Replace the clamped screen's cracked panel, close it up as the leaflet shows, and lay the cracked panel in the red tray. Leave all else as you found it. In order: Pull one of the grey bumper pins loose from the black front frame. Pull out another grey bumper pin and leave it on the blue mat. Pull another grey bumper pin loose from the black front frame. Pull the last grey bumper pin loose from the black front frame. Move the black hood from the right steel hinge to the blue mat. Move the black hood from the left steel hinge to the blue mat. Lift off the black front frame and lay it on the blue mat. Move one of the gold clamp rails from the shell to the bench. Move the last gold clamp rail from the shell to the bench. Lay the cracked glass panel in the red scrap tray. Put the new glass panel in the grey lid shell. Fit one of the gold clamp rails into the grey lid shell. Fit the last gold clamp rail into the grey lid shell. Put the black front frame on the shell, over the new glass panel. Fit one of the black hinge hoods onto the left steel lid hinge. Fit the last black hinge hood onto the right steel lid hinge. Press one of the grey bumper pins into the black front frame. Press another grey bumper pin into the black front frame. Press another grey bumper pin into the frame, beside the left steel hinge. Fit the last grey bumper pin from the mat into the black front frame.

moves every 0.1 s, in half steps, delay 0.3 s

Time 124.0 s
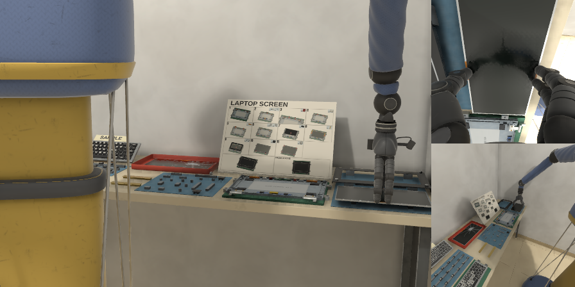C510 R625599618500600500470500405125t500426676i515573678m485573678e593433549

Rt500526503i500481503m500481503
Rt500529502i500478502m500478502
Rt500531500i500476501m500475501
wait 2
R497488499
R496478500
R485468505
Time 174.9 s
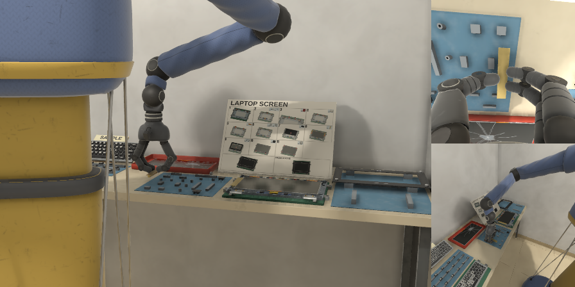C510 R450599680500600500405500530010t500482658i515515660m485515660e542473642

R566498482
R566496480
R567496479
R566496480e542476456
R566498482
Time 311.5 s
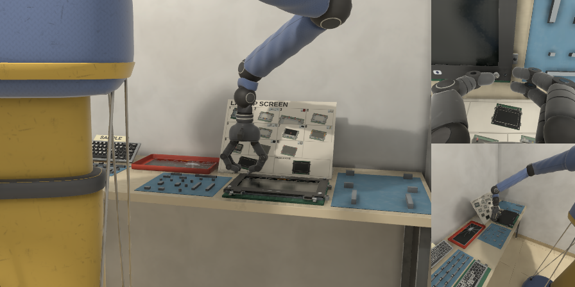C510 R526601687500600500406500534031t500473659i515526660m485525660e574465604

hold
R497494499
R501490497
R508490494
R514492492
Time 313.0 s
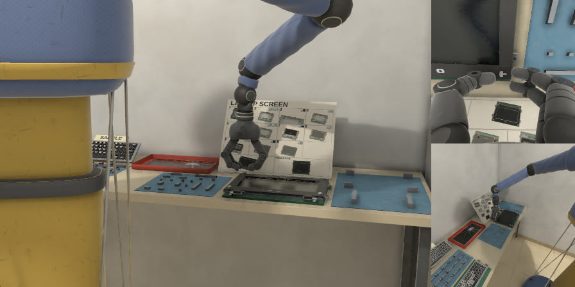C510 R527599687500600500405500533025t500476659i515523660m485522660e575464604

R497496499500466500500t500499500
R497496499500464500500t500501500i500498500m500498500
R498498496500464500500t500502500i500499500m500499500
R497498499500464500500
R497496499502464499500m500501500
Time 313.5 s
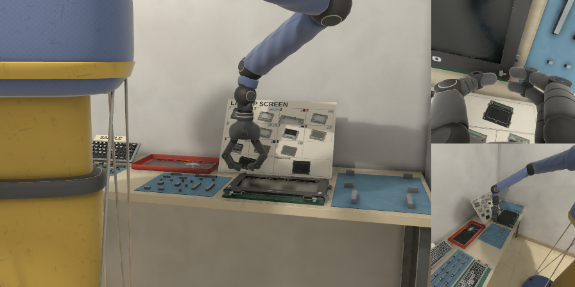C510 R526599688500600500401500512020t500477658i515520660m485519660e574463605

R497496499502464499500
R499498498500464500500
R498498501500464500500
R498498501499464498500
R497496499499464498500
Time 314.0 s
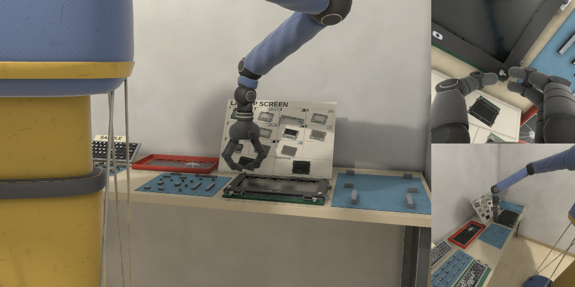C510 R526600688500600500402500479018t500479658i515519660m485519660e574462605

R497496497500464500500
R499496498502470499500
R499498498502476499500
R497498499500482500500
R497498499500488500500
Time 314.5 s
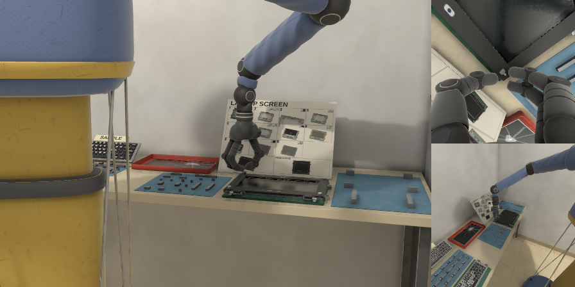C510 R526600688500600500414500448018t500479658i515519660m485519660e574462606

R497502499500494500500
R497506499
R497508499
R499508498
R499508498
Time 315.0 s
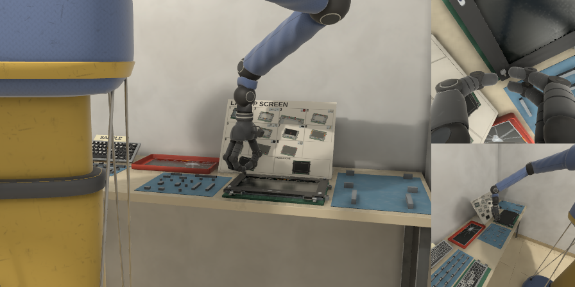C510 R526600688500600500423500436018t500479658i515519660m485519660e574462606

R499504498
R498502496
R498502496
hold
Rt500500501i500500501
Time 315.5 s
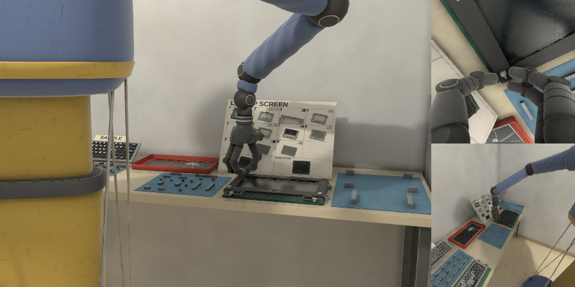C510 R526603688500600500423500436018t500479658i515519660m485519660e573463607

hold
Rm500500501
Rt500504500i500497500m500496500
Rt500505500i500495500m500495500
Rm500495500
Rt500503500i500496500m500495500
Rt500503500i500496500m500495500
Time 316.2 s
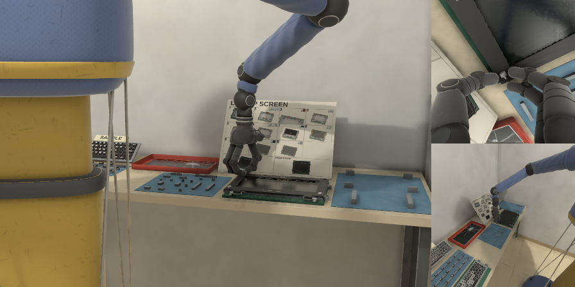C510 R526604688500600500423500436014t500481658i515517660m485517660e573463607

Rt500503500i500496500m500495500
Rt500499500i500501500m500495500
Rt500499500i500500501m500501500
Rt500501499i500499499m500501499
Ri500499500
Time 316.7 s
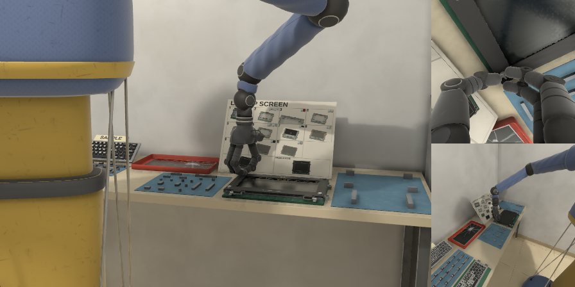C510 R526604688500600500423500436003t500486658i515512660m485510660e573463607

Ri500498500m500499500
hold
hold
R499496498
R499494498
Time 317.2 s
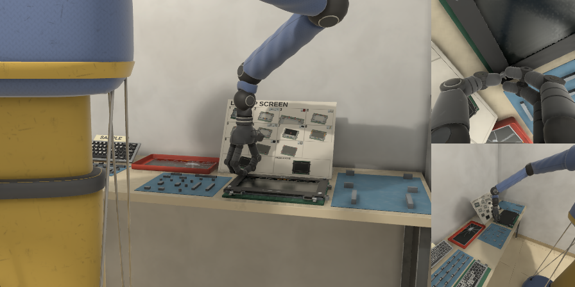C510 R526604688500600500423500436003t500486658i515512659m485509659e573464607

R504494498t500502500
R507494497i500498499
R505496498
R501500497m500499500
Ri500497499
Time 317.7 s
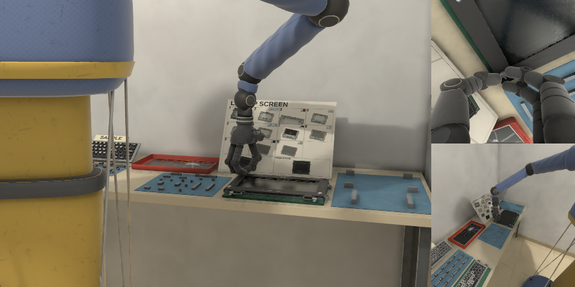C510 R527603688500600500423500436002t500486658i515512660m485509659e573463607

hold
hold
hold
R499496498i500498499
Rt500501500i500499500
Rt500499500i500501500m500501500
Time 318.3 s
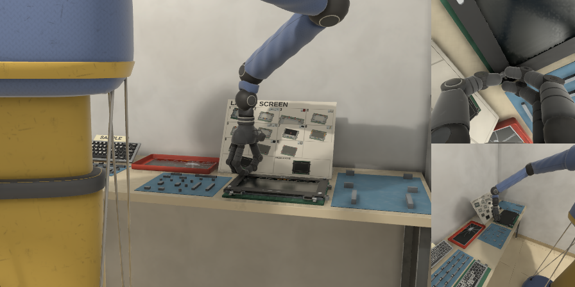C510 R528604688500600500423500436001t500486658i515512660m485508659e573463606

Rt500498500i500502500m500503500
Rt500496500i500504500m500504500
Rt500495500i500505500m500505500
Rt500488501i500512500m500514500
Rt500491501m500514501
Rt500493501
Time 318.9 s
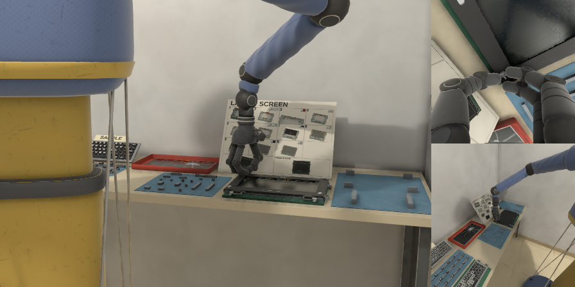C510 R528603688500600500423500436006t500484658i515514660m485510659e573463606

Rt500497500
hold
hold
R497496497500502500500
R498494496500516500500m500501500e499500503
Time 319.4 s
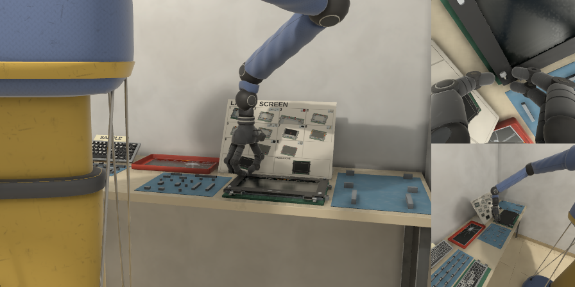C510 R528603688500600500423500436030t500473659i515525660m485525660e573463606

R498494496500530500500
R498494496500538500500
R498496495500540500500t500501500
R498496496500540500500
R498496496500538500500
R497496497500538500500
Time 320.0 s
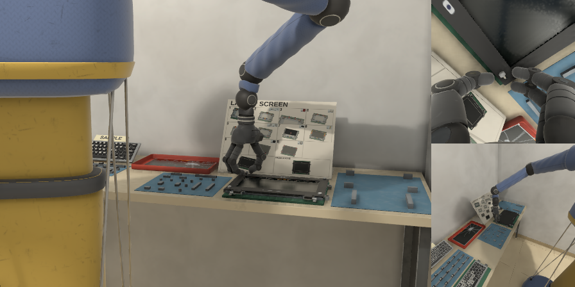C510 R528603688500600500413500451031t500472659i515525660m485526660e574463606

R497496497500540500500
R497496497500540500500e497504503
R497498497500540500500
R497496497500538500500
R497498497500538500500
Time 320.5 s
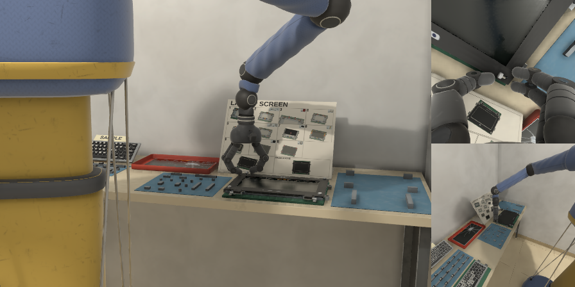C510 R527603687500600500402500481030t500473659i515525660m485526660e574464605

R496496500500538500500
R496496500500536500500
R497496497500524500500
hold
hold
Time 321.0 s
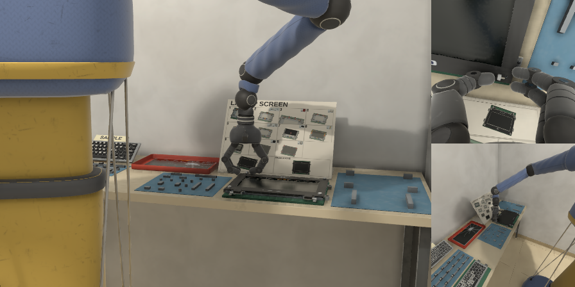C510 R527603687500600500402500520030t500473659i515525660m485526660e574465605

hold
R498496501
R496498502
R494498501
R493496499
R496492500
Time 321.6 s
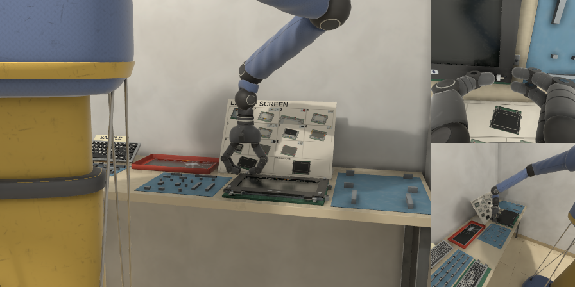C510 R527603687500600500405500530030t500473659i515525660m485526660e574466604

R496492500
R493490499
R491492500
R492492501
R494492501
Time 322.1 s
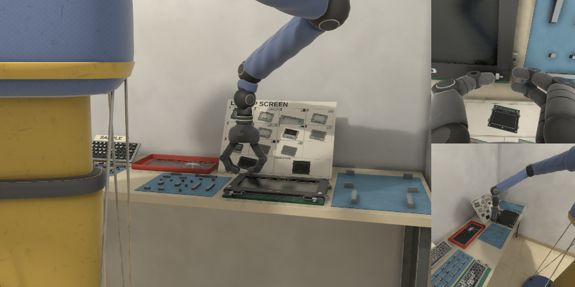C510 R526603688500600500405500530030t500473659i515525660m485526660e573466605

R494492501
hold
R497494499
R499490498
R503488497
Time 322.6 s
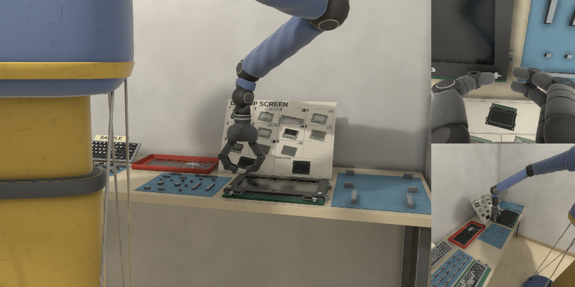C510 R524601688500600500405500530030t500473659i515525660m485526660e573466605

R505490496
R505492496
hold
hold
hold
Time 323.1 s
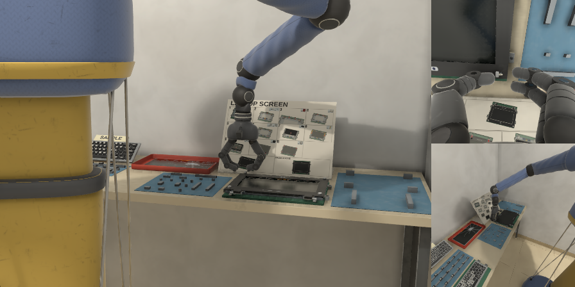C510 R525600688500600500405500530030t500473659i515525660m485526660e573465605

R497496497502496499500t500505500i500495500m500495500
R497496497504492500500
R498494496508486503500i500495500m500495500
R499492498509480507500t500498500i500499500m500499500
R501490497512472508500t500500499i500499499m500499499
R500488496515468509500t500502500i500499500m500498500
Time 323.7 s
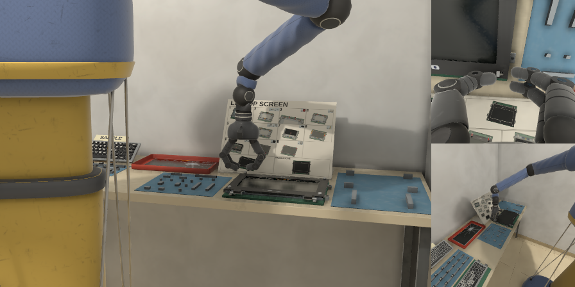C510 R525600688500600501404499528023t500477659i515522660m485523660e574464604

R500488496517466510500t500501500i500499500m500499500
R501488497517466510500t500501500i500498500m500498500e519478468
R499490498516466511500i500499500m500499500e518476470
R499492498516468511500t500502499
R501494497516470512500t500501500
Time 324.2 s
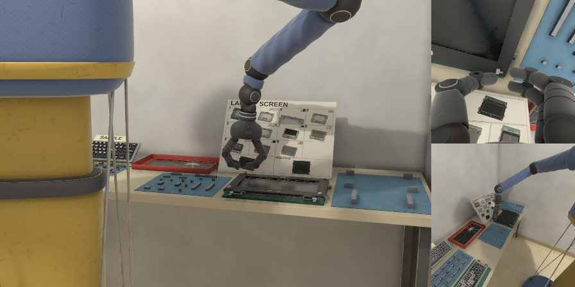C510 R525598688492599511400491503019t500478658i515520660m485520660e579460596

R501494497515472513500
R501496497513474516500
R501498497512476519500
R504500498511474521500
R502500499511472521500
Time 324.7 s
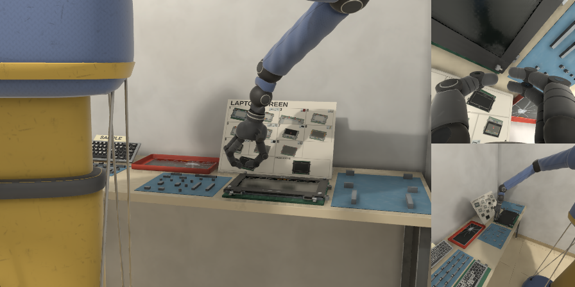C510 R525597688479596519404484475017t500479658i515519660m485519660e583455589

R501500497514472522500
R501500497514472522500
R502500499513476520500
R500498500510480518500
R499498498507486512500
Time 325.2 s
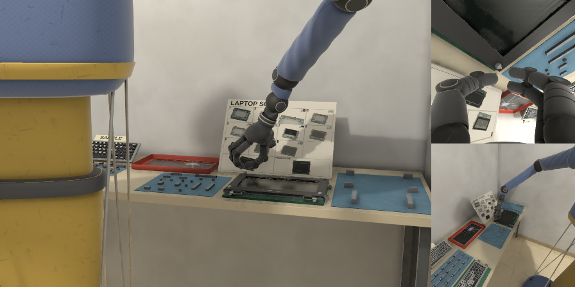C510 R525597689457588521419472449017t500479658i515519660m485519660e584455585

R499498498505490507500
R499504498
R499510498501498502500
R497510499
R497508499
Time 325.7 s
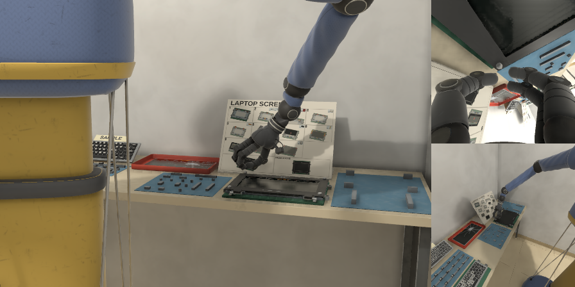C510 R525598689442579519433467434017t500479658i515519660m485519660e584457586

hold
hold
hold
R499500498
R499502498
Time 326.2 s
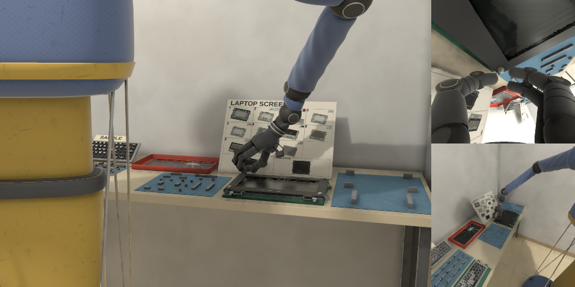C510 R525600689441579519434466433017t500479658i515519660m485519660e583459587

R499502498
R498500496
hold
Rt500504500i500496500m500496500
Rt500505500m500495500
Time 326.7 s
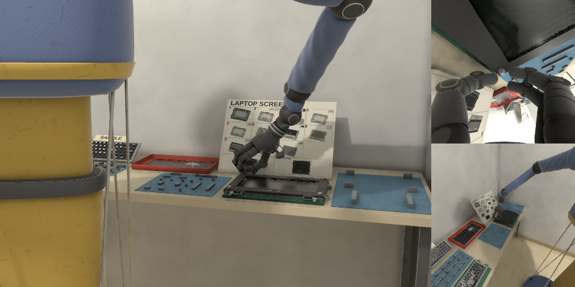C510 R525601689441579519434466433017t500479658i515519660m485519660e583459587

Ri500496500
Rt500504500i500496500m500495500
Ri500496500m500495500
Rt500503500i500496500m500495500
Rt500504500i500496500m500495500
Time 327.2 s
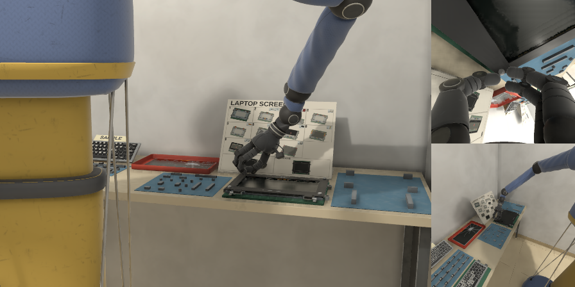C510 R525601689441579519433466433008t500484658i515515660m485514660e583459587

Rt500504500i500496500
Rt500499500i500499500m500501500
Rt500500499i500499499m500500499
R497498499
Rt500502499i500498499m500498500
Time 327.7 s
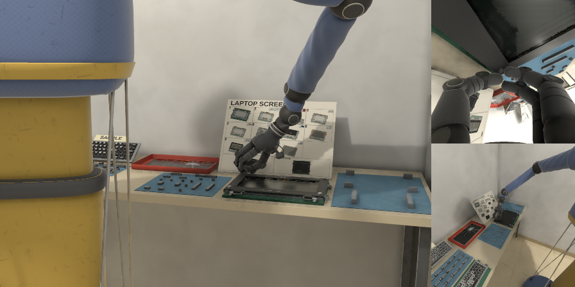C510 R525601689441579519433466433000t500488659i515511660m485508660e583459587

hold
R499496498
R499494498
hold
R497492499
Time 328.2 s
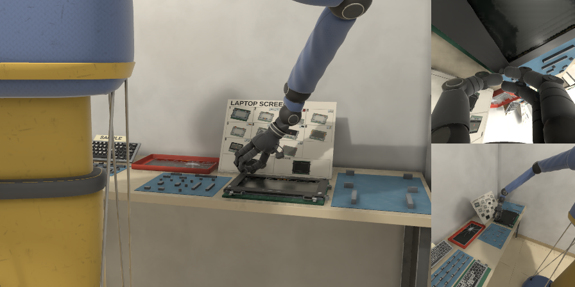C510 R525601689441579519433466433000t500488658i515510660m485507660e582459587

R497492497
R498492496
R499494498t500501500i500499500
hold
Rm500499500
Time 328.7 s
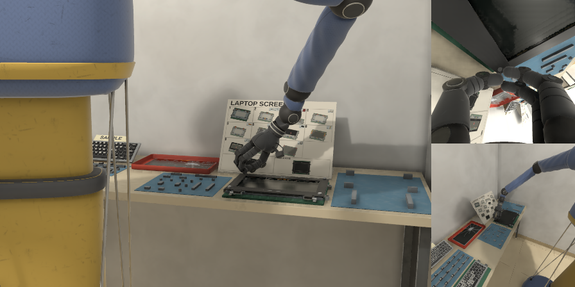C510 R525600689441579519433466433000t500489658i515509659m485507660e583459587

Rt500501500i500499500
hold
hold
Rt500501500i500499500m500499500
hold
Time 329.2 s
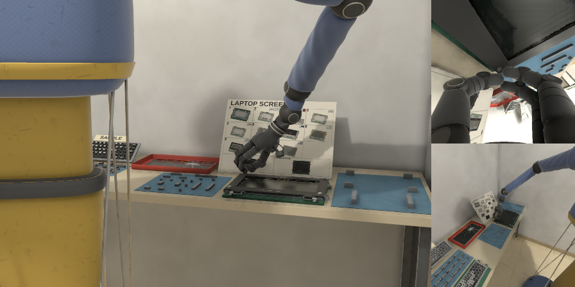C510 R525600689441579519434466433000t500490658i515508659m485506660e583459587

R498492496t500499500i500502500m500502500
R498486496t500494500i500507500m500508500
R499486498498500496500t500490501i500511501m500512501
R497492499499500492500t500491501m500511501
R496496500496500486500m500507500
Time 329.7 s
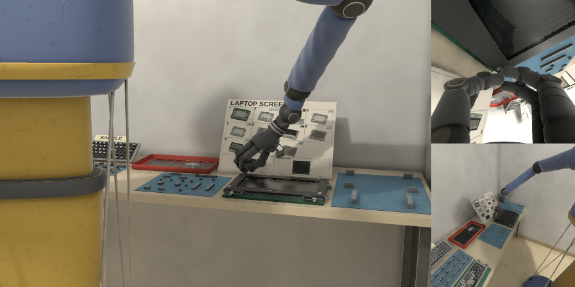C510 R525600689441579519434466433000t500490658i515508659m485506660e583459587

R497496499493500479500
R497496499491500474500i500501500
R496496500490500467500
R496496500488500464500
R496498500488500462500
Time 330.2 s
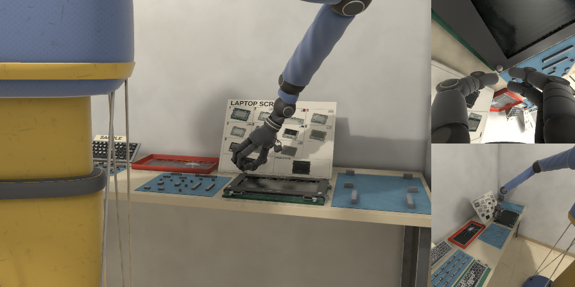C510 R526599689451586516430472435016t500480659i515518660m485519660e583457588

R495500498488500462500
R496500500488500462500e471516558
R496500500487500466500
R496502500489500470500
R497502499492500477500
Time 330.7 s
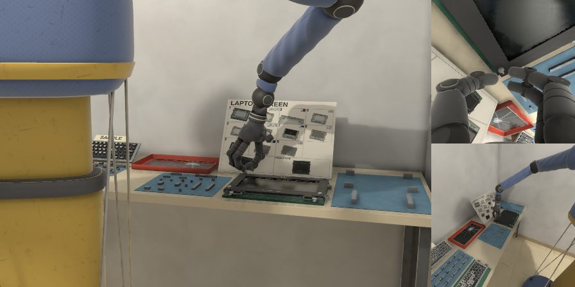C510 R526599689480598507423489437017t500480659i515519660m485519660e580458595

R497498499495500485500
R499496498
R497498497498500496500
hold
hold
